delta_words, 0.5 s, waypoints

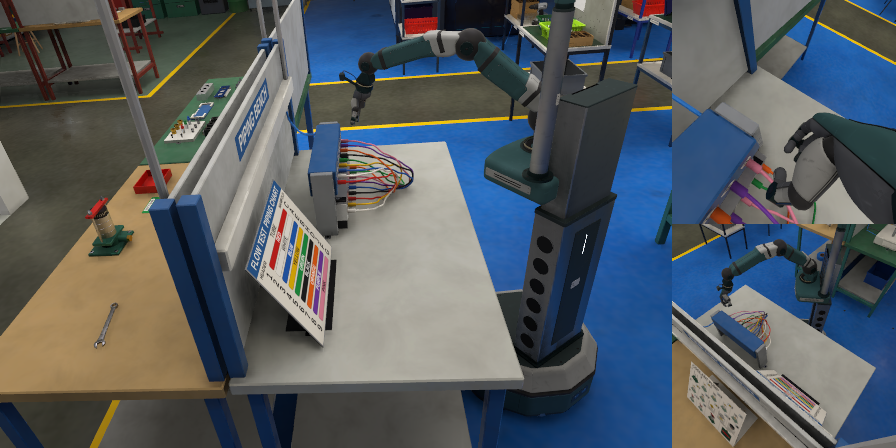R -4 737 1769, -29 81 -51, 0 53 85, 15, tips 16 27 106, 17 69 108, 7 44 68. Base. Camera 964, -5 55 83, 100 9 0

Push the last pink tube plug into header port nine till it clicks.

R right 66 up 28 away 94 cw 10 open 1t502499500i500500500m499499506 B500500499
